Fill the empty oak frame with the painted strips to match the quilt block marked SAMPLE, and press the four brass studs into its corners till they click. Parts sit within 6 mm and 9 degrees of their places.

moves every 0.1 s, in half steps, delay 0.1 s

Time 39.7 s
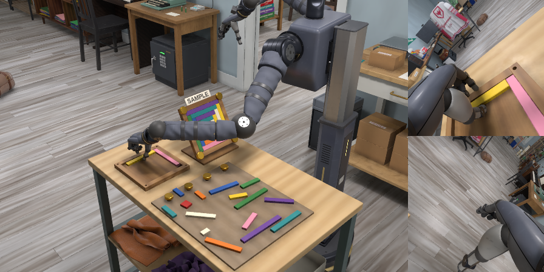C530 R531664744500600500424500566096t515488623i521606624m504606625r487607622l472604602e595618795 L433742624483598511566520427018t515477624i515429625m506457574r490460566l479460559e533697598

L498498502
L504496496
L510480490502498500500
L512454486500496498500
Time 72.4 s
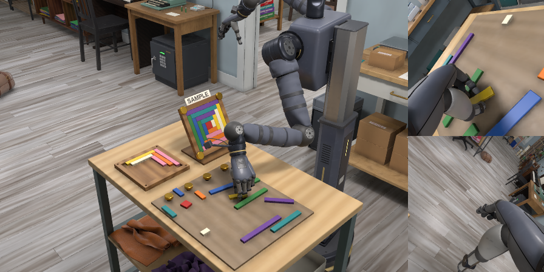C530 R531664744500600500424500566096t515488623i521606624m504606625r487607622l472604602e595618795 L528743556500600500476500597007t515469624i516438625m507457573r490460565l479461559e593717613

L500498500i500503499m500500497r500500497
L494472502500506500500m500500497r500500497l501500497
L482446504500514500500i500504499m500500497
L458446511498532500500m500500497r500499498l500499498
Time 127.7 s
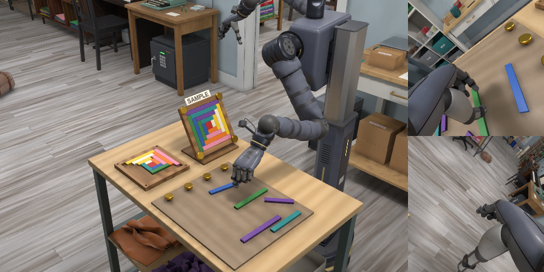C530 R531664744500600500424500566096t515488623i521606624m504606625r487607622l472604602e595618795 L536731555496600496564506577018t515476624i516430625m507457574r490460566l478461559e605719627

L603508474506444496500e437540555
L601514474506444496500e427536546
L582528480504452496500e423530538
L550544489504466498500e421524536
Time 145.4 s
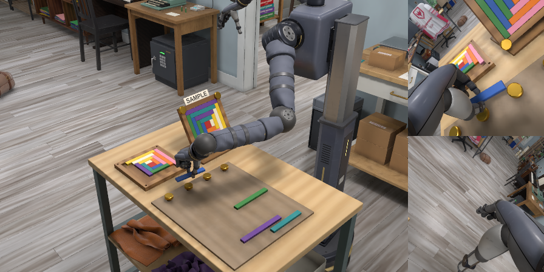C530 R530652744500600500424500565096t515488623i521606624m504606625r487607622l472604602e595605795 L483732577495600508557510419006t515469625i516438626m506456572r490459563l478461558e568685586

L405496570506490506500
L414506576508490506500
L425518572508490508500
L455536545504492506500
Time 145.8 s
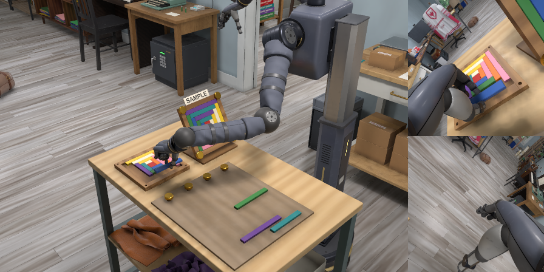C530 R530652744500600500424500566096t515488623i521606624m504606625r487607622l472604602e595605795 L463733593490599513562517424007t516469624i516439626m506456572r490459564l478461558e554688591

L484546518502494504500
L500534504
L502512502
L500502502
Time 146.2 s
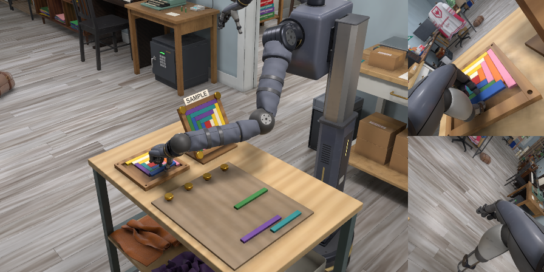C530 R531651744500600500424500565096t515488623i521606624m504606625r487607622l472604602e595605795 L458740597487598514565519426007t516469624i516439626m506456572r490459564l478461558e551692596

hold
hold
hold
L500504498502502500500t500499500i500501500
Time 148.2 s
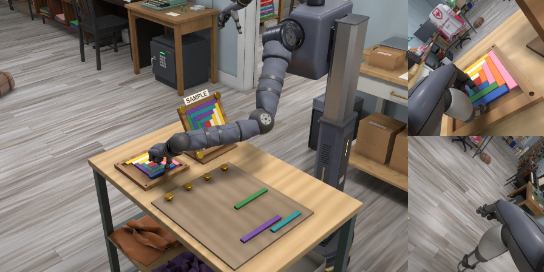C530 R530652744500600500424500565096t515488623i521606624m504606625r487607622l472604602e595605795 L458737597487598515565520427013t516473625i515433626m506456573r490459565l478461559e551692596

L543466437498448498500m500500501
L550482425498440498500
L550492423498440496500
L550498425498440496500
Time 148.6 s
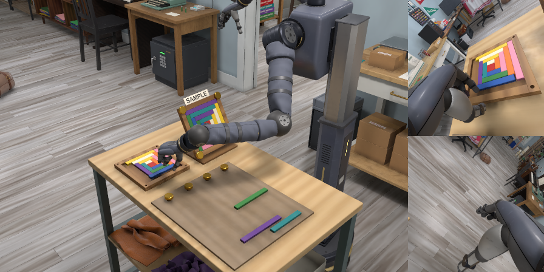C530 R531651744500600500424500565096t515488623i521606624m504606625r487607622l472604602e595605795 L467730582484598508588518456013t515473625i515433625m506456574r490460566l479461559e566693593

L550500427498440496500
L556502427500440496500
L561500431500440496500
L563500433500440496500
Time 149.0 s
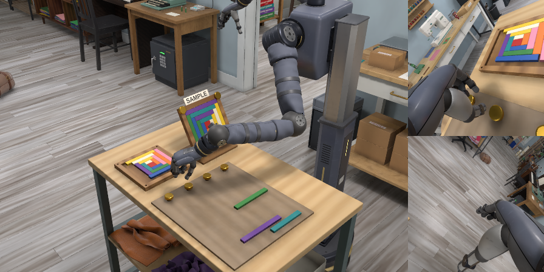C530 R531652744500600500424500566096t515488623i521606624m504606625r487607622l472604602e595605795 L481730564486599499599514506013t515473625i515433625m506456574r490460566l479461559e583696597

L565502435500440496500
L567504439500440496500
L569502443502440496500
L573502444502440496500
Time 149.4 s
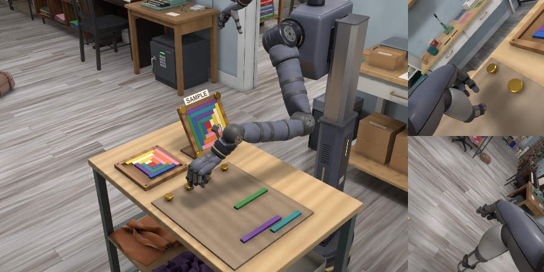C530 R531652744500600500424500566096t515488623i521606624m504606625r487607622l472604602e595605795 L494730551489599495589512544013t515473625i515433625m506456574r490460566l479461559e589698601

L575502448502440496500
L577504452504440496500
L579502456504440496500
L581504458504440496500
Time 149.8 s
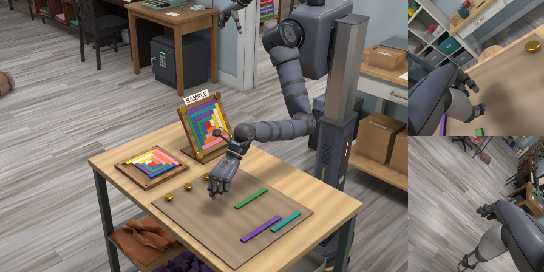C530 R531651744500600500424500566096t515488623i521606624m504606625r487607622l472604602e595605795 L511731540494600493561509579013t515473625i515433625m506456574r490460566l479461559e592703608

L581504462504440496500
L585504466504440496500
L587502470504440498500
L587502474504440498500
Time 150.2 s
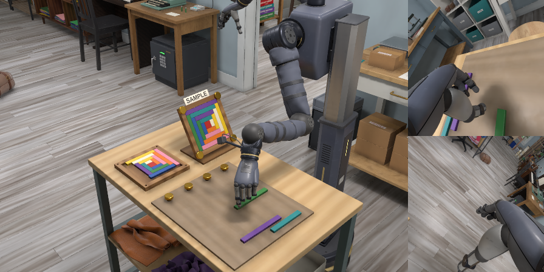C530 R531652744500600500424500565096t515488623i521606624m504606625r487607622l472604602e595605795 L532731531499600494514506599013t515473625i515433625m506456574r490460566l479461559e591706614

L588504478504440498500
L588504480506440498500
L590506482506440500500
L590510484504440500500
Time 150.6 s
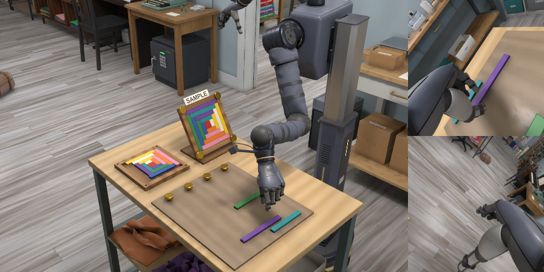C530 R531652744500600500424500565096t515488623i521606624m504606625r487607622l472604602e595605795 L550731527501600497474503596013t515473625i515433625m506456574r490460566l479461559e589707615

L584518486504442500500
L560532491504454500500
L538542493502466500500
L518530498502482500500
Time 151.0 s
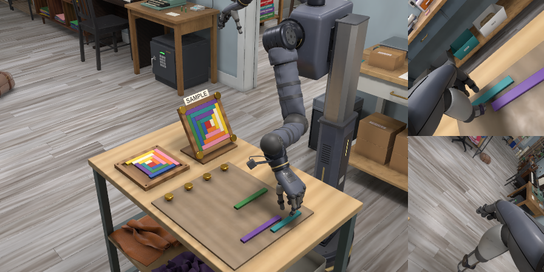C530 R531651744500600500424500565096t515488623i521606624m504606625r487607622l472604602e595605795 L566737524500600500439500579013t515473625i515433625m506456574r490460566l479461559e586708615

L504512500
L498502500500500500500
L500500500
hold
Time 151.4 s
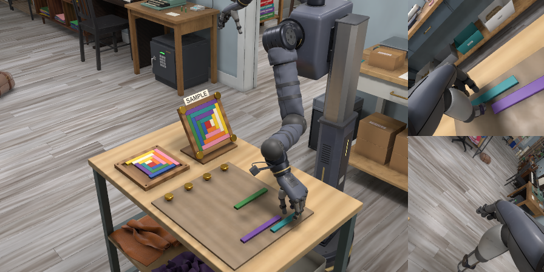C530 R531652744500600500424500566096t515488623i521606624m504606625r487607622l472604602e595605795 L567740524500600500435500576013t515473625i515433625m506456574r490460566l479461559e585708615

hold
L500506500t500501500i500499500
L500514500
L500518502t500501500
L500514500
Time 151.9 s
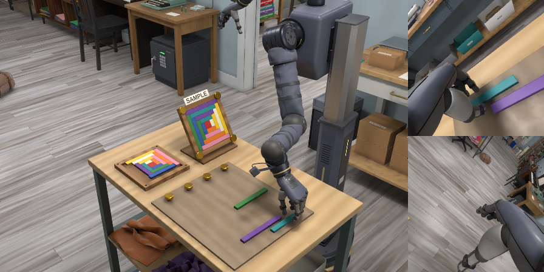C530 R531652744500600500424500566096t515488623i521606624m504606625r487607622l472604602e595605795 L567741524500600500435500576014t515473625i515433625m506456574r490460566l479461559e585708615

L496506496
L490502492
L488500490
L488500490
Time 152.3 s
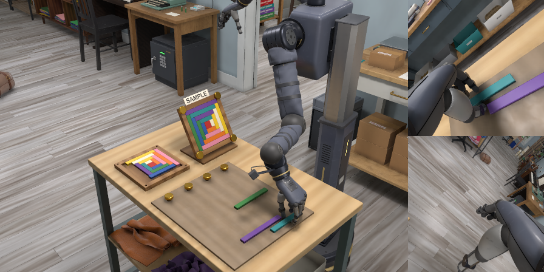C530 R531651744500600500424500565096t515488623i521606624m504606625r487607622l472604602e595605795 L566743523500600500435500576014t515474625i515433625m506456574r490460566l479461559e584708614

L494502494
L500504498
hold
L500504502
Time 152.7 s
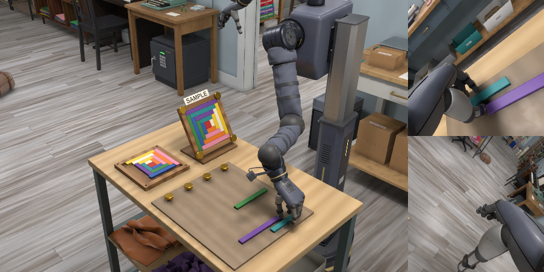C530 R531652744500600500424500565096t515488623i521606624m504606625r487607622l472604602e595605795 L565743522500600500435500576014t515474625i515433625m506456574r490460566l479461559e583708614

L500504500
Li499499501
Lt500495500i499502501
Lt500494500i500504500
Lt500497499
Lt500494498i501508498m500500498r500499498l500500498
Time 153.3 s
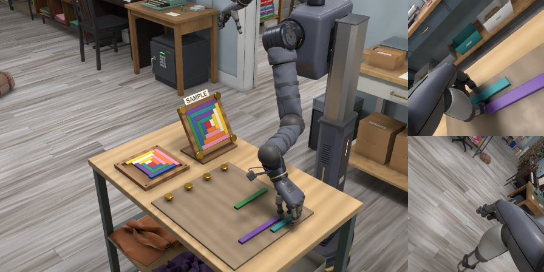C530 R531652744500600500424500566096t515488623i521606624m504606625r487607622l472604602e595605795 L565743522500600500435500576010t515470625i515434626m506456574r490460566l479461559e583708614

Lm500500497r500500497
Lm500500497r500500497l500500497
Lt501497500m500500497r500500497
Lm500500497r500500497l500500498
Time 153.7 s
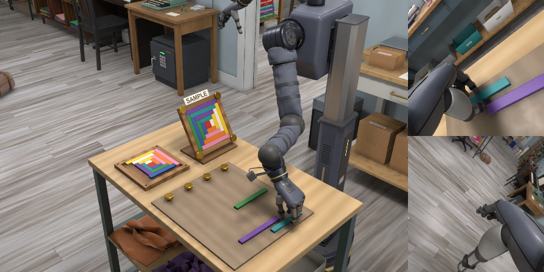C530 R531652744500600500424500565096t515488623i521606624m504606625r487607622l472604602e595605795 L565743522500600500435500576005t515467623i515438625m506456571r490460563l479461557e583708614

Lm500500497l500499498
R500500500 Lt500496499m500500497r499499498
Ll500499498
hold
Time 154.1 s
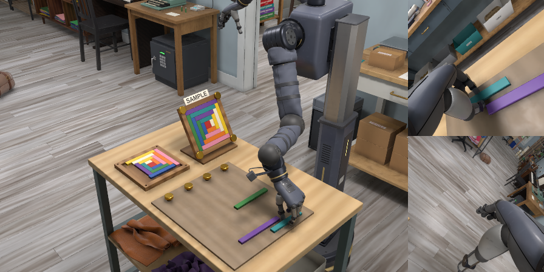C530 R531652744500600500424500566096t515488623i521606624m504606625r487607622l472604602e595605795 L565743522500600500435500576005t515467624i515438625m507456567r490459560l478460554e583708614

hold
hold
L498498502
L490474504500502500500
L476446506500506500500
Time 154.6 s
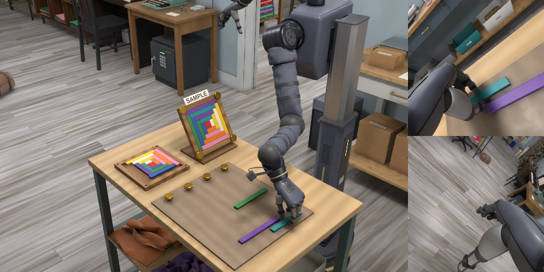C530 R531652744500600500424500566096t515488623i521606624m504606625r487607622l472604602e595605795 L564743522500600500435500576005t515467624i515438625m507456567r490459559l478459553e583708614

L440446513502518500500
L404462522504530502500
L385482528506534502500
L381494528506536500500
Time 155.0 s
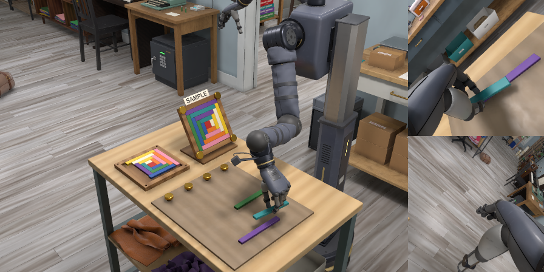C530 R531651744500600500424500566096t515488623i521606624m504606625r487607622l472604602e595605795 L549733526500600502448498586005t515467624i515438625m507456567r490459559l478459553e579707612

L381500532506536500500e464498493
L383500536504536502500e464496495
L385498540504536502500e460496497
L387498544506536502500e456496497
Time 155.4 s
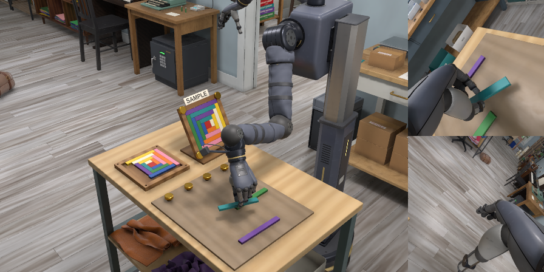C530 R531651744500600500424500566096t515488623i521606624m504606625r487607622l472604602e595605795 L523732533501600505473495596005t515467624i515438625m507456567r490459559l478459553e571707611

L387498548506536500500e456496497
L389498552504534500500e454494499
L391498558504534500500
L395498560506536500500
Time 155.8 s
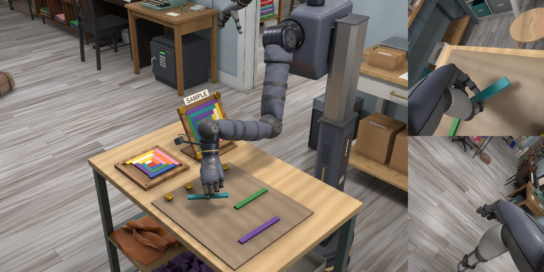C530 R530652744500600500424500565096t515488623i521606624m504606625r487607622l472604602e595605795 L498732544503600509500491600005t515467624i515438625m507456567r490459559l478459553e561706610

L395498566506536500500
L397496568504536500500
L399496572504536498500
L404498576504534498500e450484505
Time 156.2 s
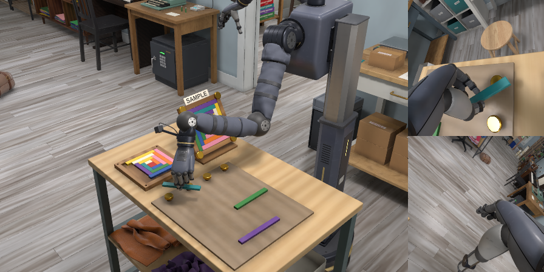C530 R531652744500600500424500566096t515488623i521606624m504606625r487607622l472604602e595605795 L475732559508599511527488596005t515467624i515438625m507456567r490459559l478459553e550704611

L406498578504534498500
L408498580506536498500
L408496582504536498500
R500500500 L410498584504534498500
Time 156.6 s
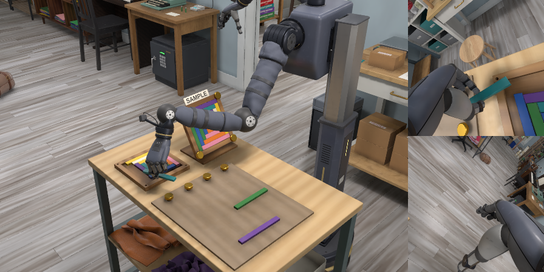C530 R531652744500600500424500566096t515488623i521606624m504606625r487607622l472604602e595605795 L454731576513599511551484585005t515467624i515438625m507456567r490459559l478459553e538700613

L414506584504534498500
L420516578504534498500
L443532555502526500500
L469542531502516500500
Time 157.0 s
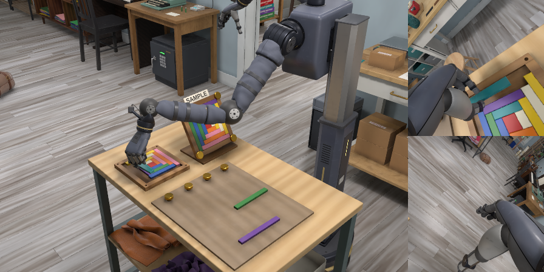C530 R530652744500600500424500566096t515488623i521606624m504606625r487607622l472604602e595605795 L435735594519598508571481568005t515467624i515438625m507456567r490459559l478459553e523693620

L488530512
hold
L502500500500500502500
hold
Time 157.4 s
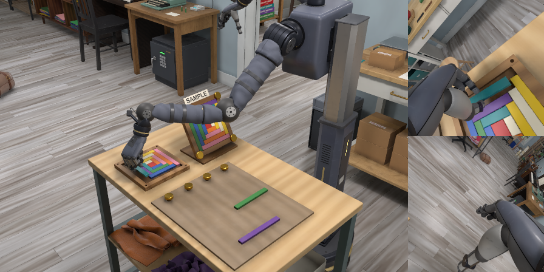C530 R530652744500600500424500565096t515488623i521606624m504606625r487607622l472604602e595605795 L434739596519598509573480565005t515467624i515438625m507456567r490459559l478459553e522693621

hold
L502502500500498500500
L502504500
L502508500500498500500
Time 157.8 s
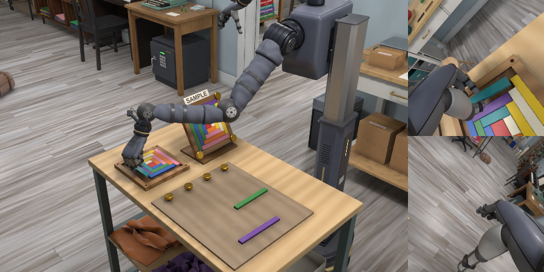C530 R530652744500600500424500565096t515488623i521606624m504606625r487607622l472604602e595605795 L434739596519598509573480566005t515467624i515438625m507456567r490459559l478459553e522693621

L502512500
L500512502
L498508502
L496504504
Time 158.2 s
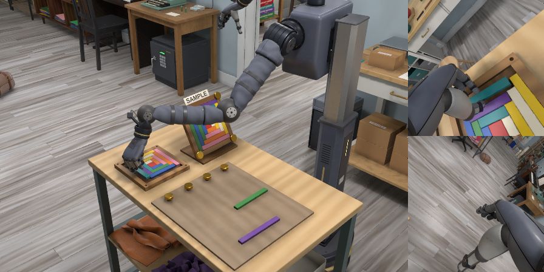C530 R530652744500600500424500565096t515488623i521606624m504606625r487607622l472604602e595605795 L434741596519598509572480566005t515467624i515438625m507456567r490459559l478459553e522694621

hold
L498498502
hold
hold
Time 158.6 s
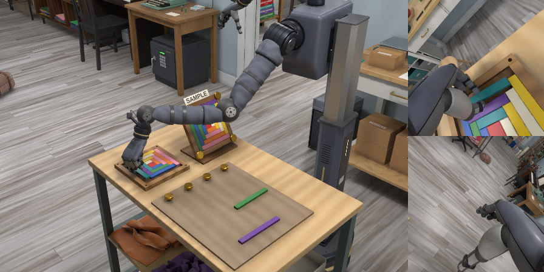C530 R530652744500600500424500565096t515488623i521606624m504606625r487607622l472604602e595605795 L433742597519598509572480566005t515467624i515438625m507456567r490459559l478459553e522693622

L500500502
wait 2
L500500502t502496499r500499499
L498500502
L498500502
hold
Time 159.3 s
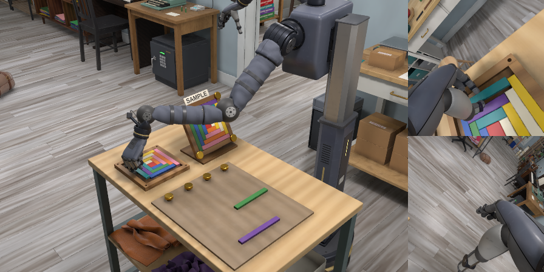C530 R531652744500600500424500565096t515488623i521606624m504606625r487607622l472604602e595605795 L433742597518598509572480566002t516465623i516440625m507456567r490458559l478459553e522693622

Lt499499500i500502500
Lt499500500
L502498498t499501500i500501500r500500501l501500501
Lt500504501i500497501m500500502r500501503
Lt499508501i499493501m500500505r500501505l500500503
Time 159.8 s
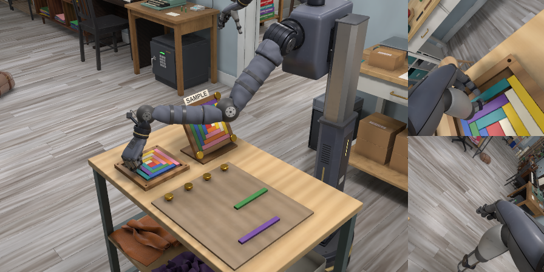C530 R531652744500600500424500566096t515488623i521606624m504606625r487607622l472604602e595605795 L433742597519598509572480566000t515464623i516442624m507456567r490458559l479459554e522693622

Lt500508501i499493501m500500504r500500504l500501504
Li499495500r500499503l500500503
Lm500500502r500500502l500500502
L504500504
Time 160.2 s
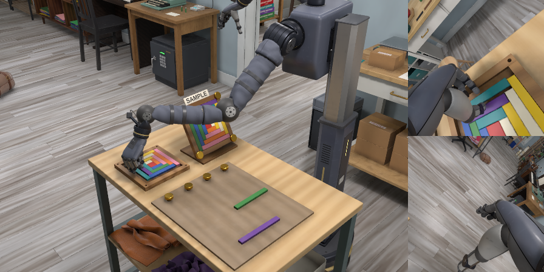C530 R531652744500600500424500566096t515488623i521606624m504606625r487607622l472604602e595605795 L433742597519598509572480566011t515472624i515436625m507456571r490458564l478460558e522693622

L510500510i500496500m500500502r500501501
L514502512i500498500m499500502r500501501l501501501
L510500508
L506498504i500501500m500500501
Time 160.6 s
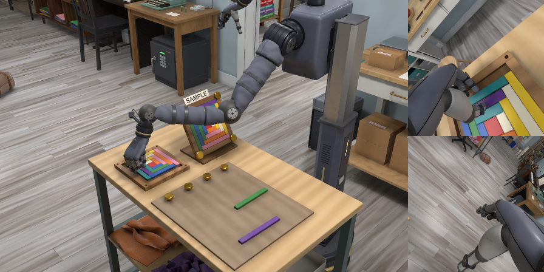C530 R531652744500600500424500565096t515488623i521606624m504606625r487607622l472604602e595605795 L435742599518598509572481566013t515473624i515433625m506456574r490460566l479461559e524696622

hold
L498500502
L496498498
L500480496500502500500
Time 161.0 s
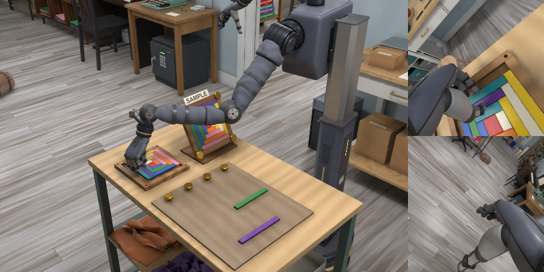C530 R530652744500600500424500565096t515488623i521606624m504606625r487607622l472604602e595605795 L435742599519598509572480566013t515473624i515433625m506456574r490460566l479461559e524696622

L510452494500504502500
L536442483500516504500
L577454466498534504500
L607474454498546504500
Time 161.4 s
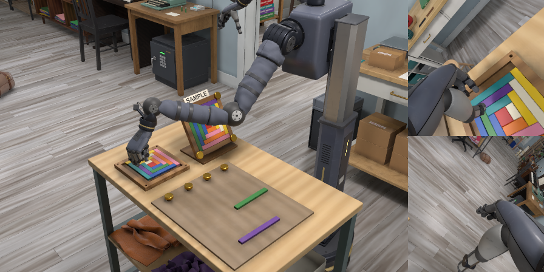C530 R530652744500600500424500566096t515488623i521606624m504606625r487607622l472604602e595605795 L440732596517598507579482559013t515473624i515433625m506456574r490460566l479461559e527696619

L617488450500550506500
L617498450500550506500
L615502452500550506500
R500500502 L615502452500550506500
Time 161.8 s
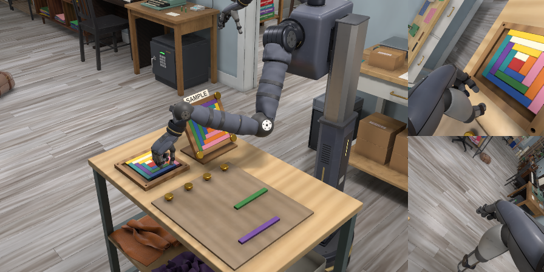C530 R531651744500600500424500565096t515488623i521606624m504606625r487607622l472604602e595605795 L465730585514599500595487527013t515473624i515433625m506456574r490460566l479461559e552703608

L615502450502548504500
L617502448502548504500
L617504450502548506500
L615504450504550506500
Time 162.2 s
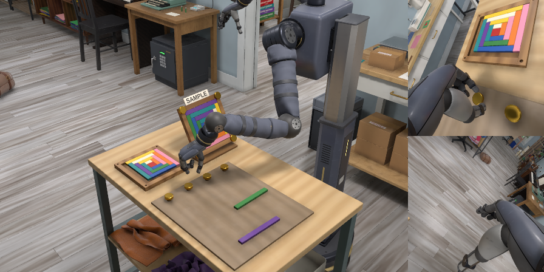C530 R531651744500600500424500565096t515488623i521606624m504606625r487607622l472604602e595605795 L494731573508600496599491486013t515473624i515433625m506456574r490460566l479461559e582700601

L615504450504550504500
L613504452504550504500
L613504452504550504500e548468485
L613508450506548504500
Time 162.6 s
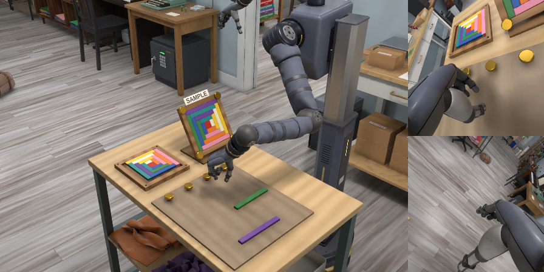C530 R531651744500600500424500565096t515488623i521606624m504606625r487607622l472604602e595605795 L516731563504600496589495454013t515473624i515433625m506456574r490460566l479461559e594694598

L611514450506548504500
L589526460504542504500
L555540475502530502500
L524538490502518500500
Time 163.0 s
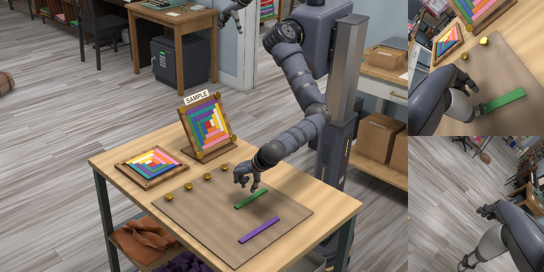C530 R531651744500600500424500565096t515488623i521606624m504606625r487607622l472604602e595605795 L538737553499600500568500427013t515473624i515433625m506456574r490460566l479461559e600687594

L506520498500508498500
hold
hold
L502500500
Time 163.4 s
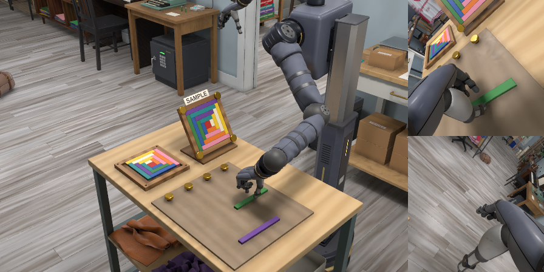C530 R530652744500600500424500566096t515488623i521606624m504606625r487607622l472604602e595605795 L539740553500600500565500424013t515473624i515433625m506456574r490460566l479461559e599687593

L502508500
L502520498
L500522500
L500516500
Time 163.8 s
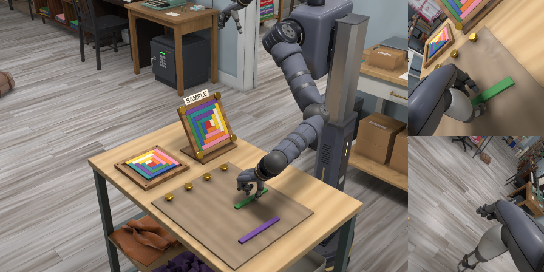C530 R531652744500600500424500566096t515488623i521606624m504606625r487607622l472604602e595605795 L539742553500600500565500424013t515473624i515433625m506456574r490460566l479461559e599687593

R500500500 L500508500
hold
Lt500495499i500504499m500500498r500500499l500500499
Lm500500497r500500497l500500497
